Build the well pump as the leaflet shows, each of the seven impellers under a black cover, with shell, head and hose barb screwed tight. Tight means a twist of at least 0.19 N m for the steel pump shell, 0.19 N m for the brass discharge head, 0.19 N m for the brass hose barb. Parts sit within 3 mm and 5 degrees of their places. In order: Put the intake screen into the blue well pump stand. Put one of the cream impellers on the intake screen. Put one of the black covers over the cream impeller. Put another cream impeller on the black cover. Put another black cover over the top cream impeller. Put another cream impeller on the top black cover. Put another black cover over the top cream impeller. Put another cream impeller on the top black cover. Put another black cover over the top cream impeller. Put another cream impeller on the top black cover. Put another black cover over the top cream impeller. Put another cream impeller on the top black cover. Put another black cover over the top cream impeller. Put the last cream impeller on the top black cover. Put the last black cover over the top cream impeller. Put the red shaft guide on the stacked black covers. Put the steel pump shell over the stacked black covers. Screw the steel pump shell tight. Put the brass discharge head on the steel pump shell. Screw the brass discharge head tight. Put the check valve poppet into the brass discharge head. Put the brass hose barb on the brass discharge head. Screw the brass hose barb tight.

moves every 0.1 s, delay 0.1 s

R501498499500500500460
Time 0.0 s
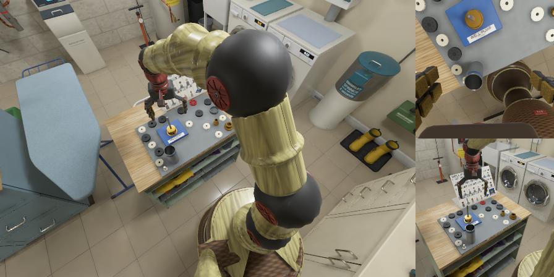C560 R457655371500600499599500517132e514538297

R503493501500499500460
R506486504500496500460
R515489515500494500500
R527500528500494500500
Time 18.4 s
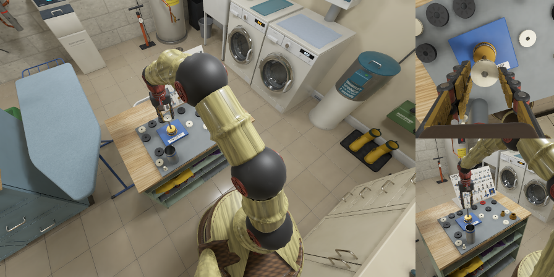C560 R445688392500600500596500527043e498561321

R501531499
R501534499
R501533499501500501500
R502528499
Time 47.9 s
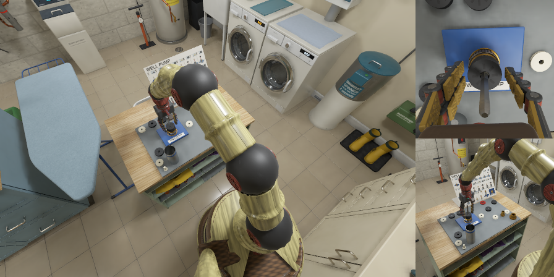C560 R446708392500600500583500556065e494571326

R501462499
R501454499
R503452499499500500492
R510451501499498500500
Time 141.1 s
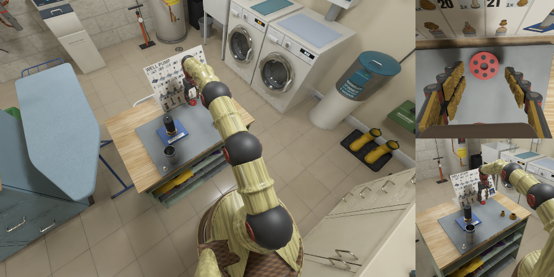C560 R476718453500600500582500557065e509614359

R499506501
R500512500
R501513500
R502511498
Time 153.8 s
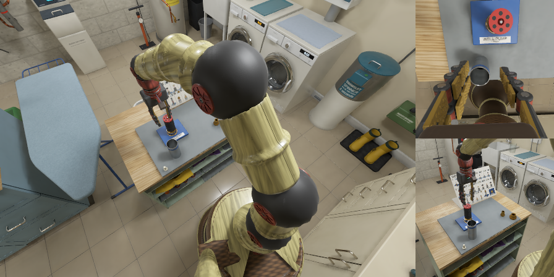C560 R449661371500600500582500557049e509543299

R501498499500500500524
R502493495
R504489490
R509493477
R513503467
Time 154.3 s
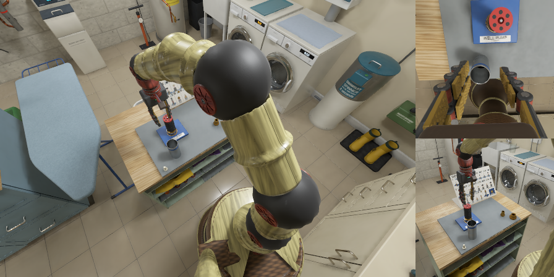C560 R449659369500600500582500557049e510542297

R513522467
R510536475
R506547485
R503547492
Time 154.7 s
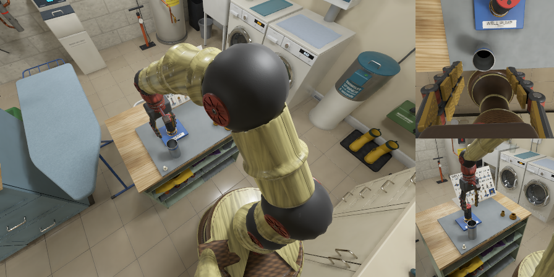C560 R453665359500600500583500556070e512540293

R503540495
R503529496
R502515498
R502508498
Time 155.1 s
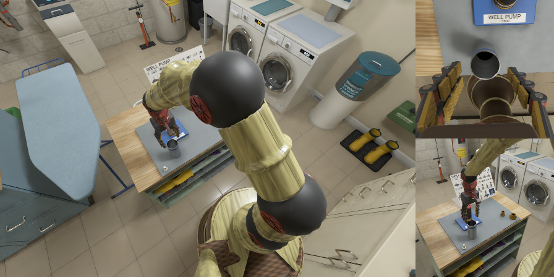C560 R454684355500600500583500556073e508545297

hold
hold
hold
hold
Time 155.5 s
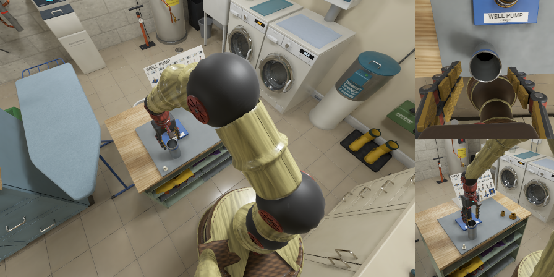C560 R454687355500600500583500557073e507546298

R501507500
R501516500
R502524500
R501524500
R502518499
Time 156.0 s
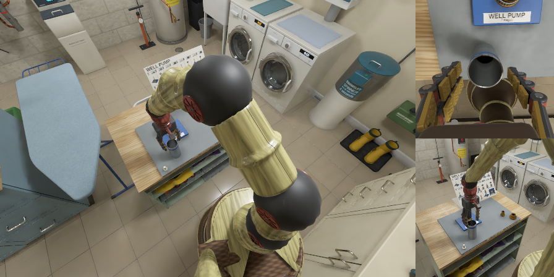C560 R454693356500600500583500556073e504549301

R501508499
hold
hold
hold
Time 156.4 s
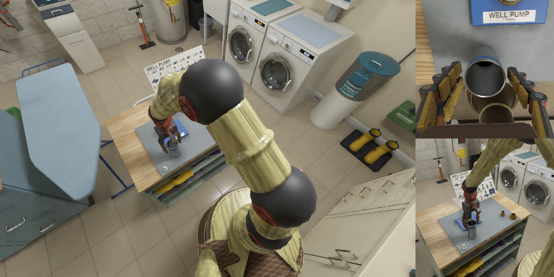C560 R454699355500600500583500556073e503552303

R501499500500500501476
hold
R501498499500500500500
hold
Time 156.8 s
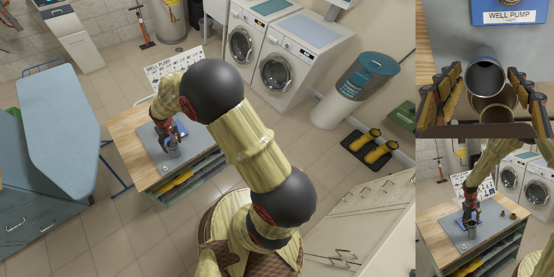C560 R454699356500600500583500556073e503552303

R501498499
hold
hold
hold
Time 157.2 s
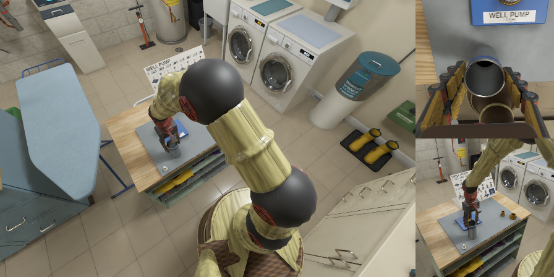C560 R454698356500600500583500556058e503552303

hold
hold
hold
hold
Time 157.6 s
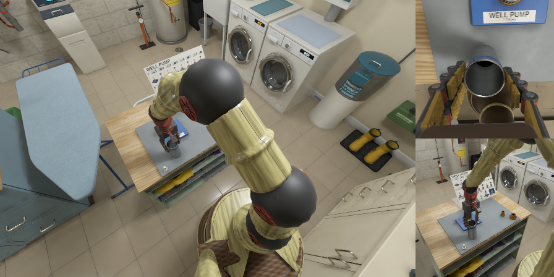C560 R454698356500600500583500556058e503552303

R501494499
R501486499
R501469502
R500454504
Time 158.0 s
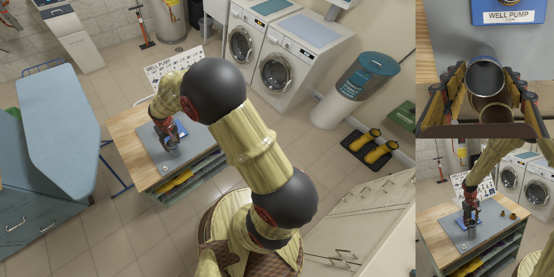C560 R454697355500600500583500556057e504551302

R498443511
R497442517
R495443525
R494448530
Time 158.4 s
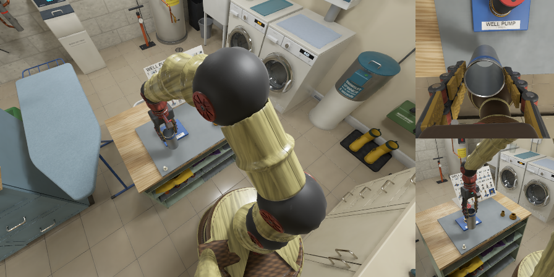C560 R453674361500600500582500557057e509544297

R492452537
R491456541
R490463546
R489472547
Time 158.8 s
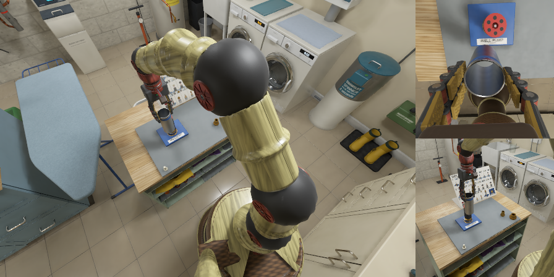C560 R449656377500600499582500557057e510543301

R491489540
R494504528
R498508513
R501504503
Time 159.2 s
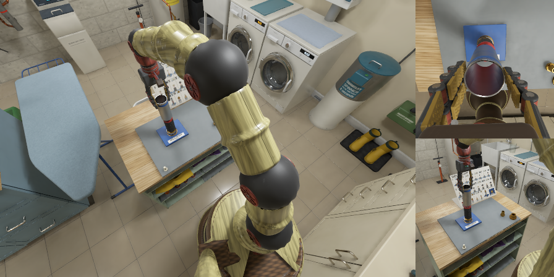C560 R446654391500600499582500557057e505549310

hold
hold
hold
hold
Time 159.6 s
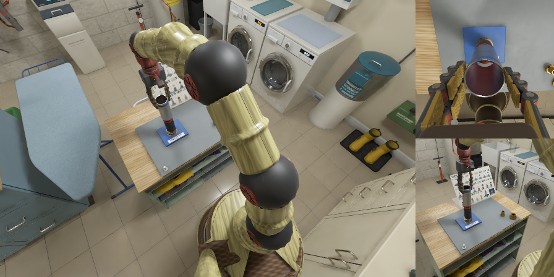C560 R446654392500600500582500557057e505550311

R501502500
R501505500
R501505499
R501503499
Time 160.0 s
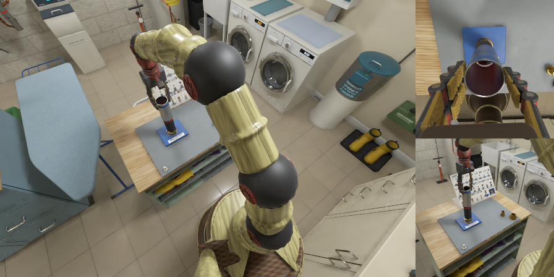C560 R446657392500600500582500557057e505551312

R501502499
R502503499
R501503499
R501504499
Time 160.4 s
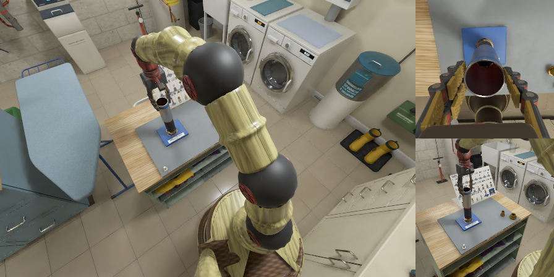C560 R445659392500600500582500557057e504551313

R501507499
R502510499
R502513499
R502513499
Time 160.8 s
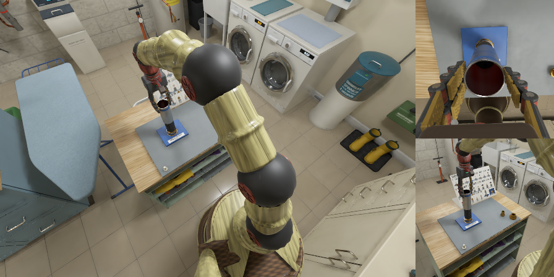C560 R445664392500600500582500557057e503553314

R501514498
R501513499
R501513499
R502513499
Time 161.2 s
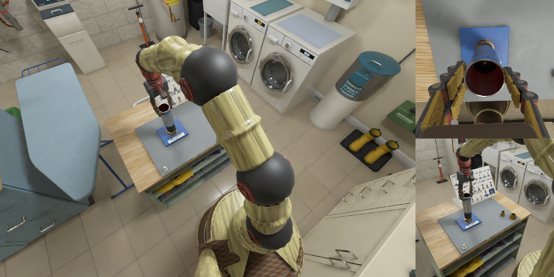C560 R445670392500600500582500557057e502555315

R501514499
R501514499
R501513499
R501513499
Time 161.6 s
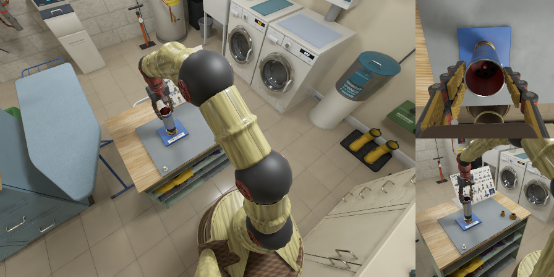C560 R445677392500600500582500557057e501558317

R501512499
R501512499
R501510499
R502508499
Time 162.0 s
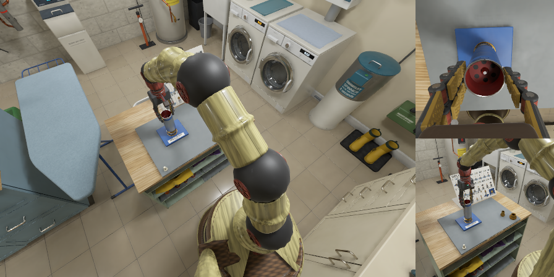C560 R445684392500600500582500557057e499560319

R502505499
R502502499
R501499499
hold
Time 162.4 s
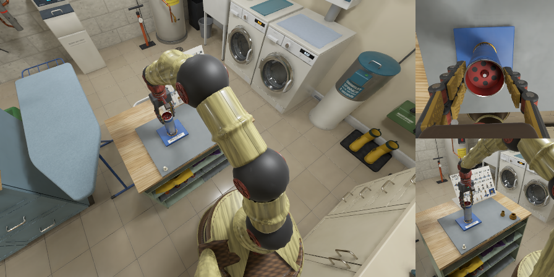C560 R445687392500600500582500557058e499561320

hold
R500498500500523500500
R500498500500546500500
R501498500500556501500
